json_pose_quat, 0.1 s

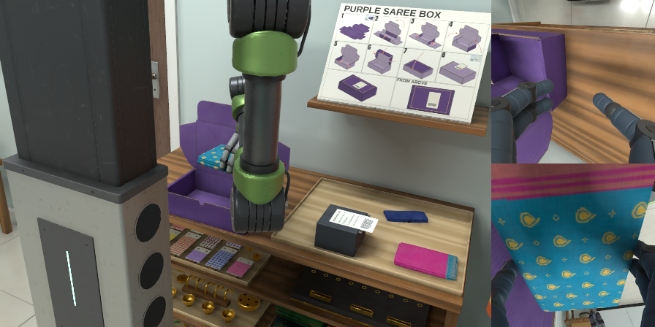R 433 1 204, 0 25 -97, -100 9 2, 124, tips 0 -71 145, 12 70 146, -12 70 146. L 417 333 139, 16 -50 -85, 9 87 -49, 45, tips 0 32 146, 12 -30 147, -12 -31 147. Base. Camera -617 -543 715, 82 41 -41, 46 -89 3
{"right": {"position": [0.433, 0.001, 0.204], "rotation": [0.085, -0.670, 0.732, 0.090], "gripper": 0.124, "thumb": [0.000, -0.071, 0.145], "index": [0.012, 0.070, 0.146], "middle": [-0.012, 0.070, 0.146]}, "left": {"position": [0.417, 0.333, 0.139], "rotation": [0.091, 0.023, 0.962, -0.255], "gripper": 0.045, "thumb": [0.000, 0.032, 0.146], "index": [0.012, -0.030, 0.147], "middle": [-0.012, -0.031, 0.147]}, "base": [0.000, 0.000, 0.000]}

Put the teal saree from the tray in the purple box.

{"right": {"position": [0.443, 0.056, 0.153], "rotation": [0.073, -0.694, 0.713, 0.076], "gripper": 0.109, "thumb": [0.000, -0.037, 0.150], "index": [0.012, 0.041, 0.151], "middle": [-0.012, 0.041, 0.151]}, "left": {"position": [0.417, 0.333, 0.140], "rotation": [0.092, 0.023, 0.962, -0.256], "index": [0.012, -0.031, 0.147]}}
